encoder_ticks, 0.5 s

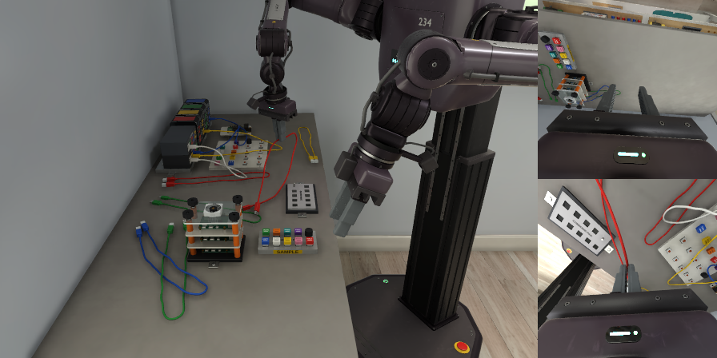R joints 118 59 -132 124 -74 7 -51, 351 -275 157, -13 -5 -99, 36 -93 0, 3. L joints 94 66 -89 101 -72 -1 97, 555 294 248, 34 -17 -93, 47 88 1, 40. Torso joints 779. Base. Camera 922 760 640, -40 -79 -47, -88 47 -3
3390,2716,546,3459,1208,2131,1463,3,3117,2795,1038,3192,1225,2041,3152,40,779,0,0,2048

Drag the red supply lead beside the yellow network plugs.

3276,2910,545,3449,1198,1921,939,0,3118,2794,1039,3192,1223,2041,3152,40,778,0,0,2048
